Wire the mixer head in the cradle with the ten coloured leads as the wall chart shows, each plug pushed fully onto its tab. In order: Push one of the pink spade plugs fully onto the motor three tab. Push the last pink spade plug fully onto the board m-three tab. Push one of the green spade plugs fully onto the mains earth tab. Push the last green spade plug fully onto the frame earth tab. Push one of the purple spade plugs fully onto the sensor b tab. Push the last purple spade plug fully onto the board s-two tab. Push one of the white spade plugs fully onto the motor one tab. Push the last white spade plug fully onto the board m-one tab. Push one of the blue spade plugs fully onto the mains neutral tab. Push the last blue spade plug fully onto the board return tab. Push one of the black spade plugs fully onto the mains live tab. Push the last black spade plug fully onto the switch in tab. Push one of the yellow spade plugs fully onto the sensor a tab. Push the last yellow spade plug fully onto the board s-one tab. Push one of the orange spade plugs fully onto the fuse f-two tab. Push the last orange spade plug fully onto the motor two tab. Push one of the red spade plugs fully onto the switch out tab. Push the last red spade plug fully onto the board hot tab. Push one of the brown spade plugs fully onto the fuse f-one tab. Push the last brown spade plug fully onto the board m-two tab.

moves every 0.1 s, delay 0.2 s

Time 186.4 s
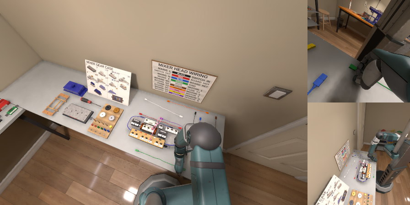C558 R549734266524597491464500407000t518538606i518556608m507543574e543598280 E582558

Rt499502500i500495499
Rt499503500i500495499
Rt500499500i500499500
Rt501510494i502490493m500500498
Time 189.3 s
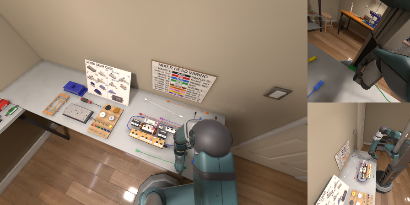C558 R546714267524597492467500405000t518539607i519552608m507546562e540580274 E582558

hold
R498491500503502497500
R496481500506506494500
R493470500510510491500
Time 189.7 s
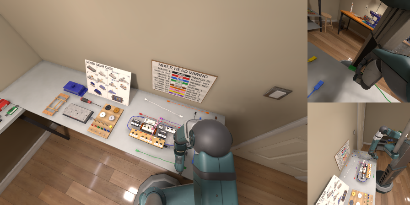C558 R546714267524597492467500405000t518539607i519552608m507546562e540580274 E582558

R491462501514513489500
R490456501516517488500t502516490i504485489
R490453501517519489500t502518488i504483487m500500501
R491452502518521491500t503521486i505481485
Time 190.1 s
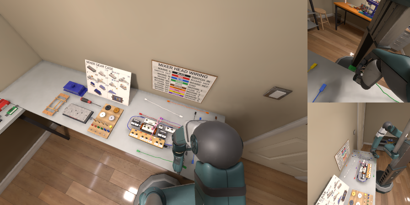C558 R544703268536593502456518412000t518539607i519552608m507546562e536566266 E582558

R491452502518522493500t503523483i505479482
R491452502517523495500t504525481i506477480
R491451503517523496500t504527478i506476477
R491452505517524498500
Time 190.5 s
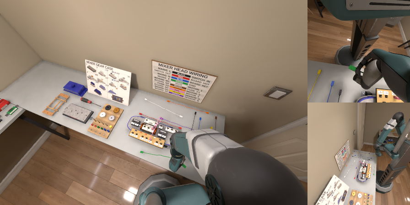C558 R540682270551585512438546437000t518540607i519551608m507546563e534545246 E582558

R493454506517526500500
R496460512516527502500
R500469520515527503500
R505478531515528504500t504525480i506476479
